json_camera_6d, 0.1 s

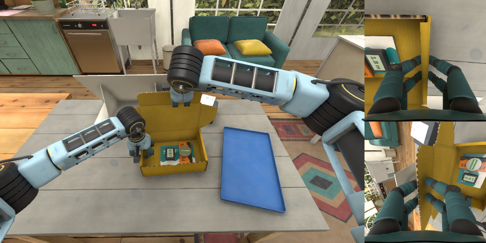R -9 -87 540, -7 8 99, 7 99 -8, 0, tips 19 -8 131, 19 6 130, -19 6 130, -19 -8 130. L -160 129 661, -2 59 80, -100 6 -8, 3, tips 19 9 131, 19 -10 131, -19 -10 131, -19 9 130. Base. Head -6 46. Camera 1393, 1 -70 -71
{"right": {"position": [-0.009, -0.087, 0.540], "rotation": [0.995, -0.067, 0.075, 0.073, 0.994, -0.076], "gripper": 0.000, "thumb": [0.019, -0.008, 0.131], "index": [0.019, 0.006, 0.130], "middle": [-0.019, 0.006, 0.130], "ring": [-0.019, -0.008, 0.130]}, "left": {"position": [-0.160, 0.129, 0.661], "rotation": [0.096, 0.803, -0.589, -0.995, 0.062, -0.077], "gripper": 0.003, "thumb": [0.019, 0.009, 0.131], "index": [0.019, -0.010, 0.131], "middle": [-0.019, -0.010, 0.131], "ring": [-0.019, 0.009, 0.130]}, "base": [0.000, 0.000, 0.000], "head": [-0.101, 0.800]}

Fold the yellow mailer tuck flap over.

{"right": {"position": [-0.009, -0.073, 0.545], "rotation": [0.995, -0.064, 0.079, 0.053, 0.991, 0.126], "gripper": 0.000, "thumb": [0.019, 0.020, 0.113], "index": [0.019, -0.032, 0.101], "middle": [-0.019, -0.029, 0.103], "ring": [-0.019, 0.027, 0.104]}, "left": {"position": [-0.160, 0.129, 0.662], "rotation": [0.094, 0.801, -0.591, -0.995, 0.062, -0.075], "gripper": 0.000, "thumb": [0.019, -0.014, 0.118], "index": [0.019, 0.028, 0.102], "middle": [-0.018, 0.028, 0.102], "ring": [-0.018, -0.028, 0.100]}, "base": [0.000, 0.000, 0.000], "head": [-0.100, 0.800]}
